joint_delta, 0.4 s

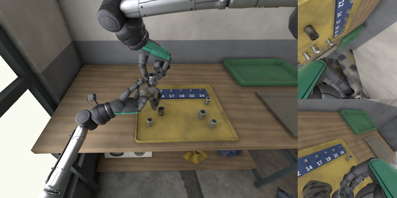R joints 122 8 -108 84 92 -104 133, 502 -18 230, 0 2 -100, 44 -90 -2, 24, tips 14 26 124, 24 64 126, 5 65 125, -10 43 56, -22 42 51. L joints 9 13 -13 104 105 -49 100, 501 16 196, 28 -61 74, -31 67 67, 0, tips 13 -36 125, 19 -50 126, 3 -49 125, -12 -47 122, -28 -49 109. Torso joints 272. Base. Head -1 39. Camera 127 0 489, 71 -1 -70, -1 -100 0

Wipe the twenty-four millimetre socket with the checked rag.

R497497475439536463556485t505528491i498487495m500487495r500500500l500500500 L494499497511491513505500t503478492i501512496m501504498l500499500 T499 E500499
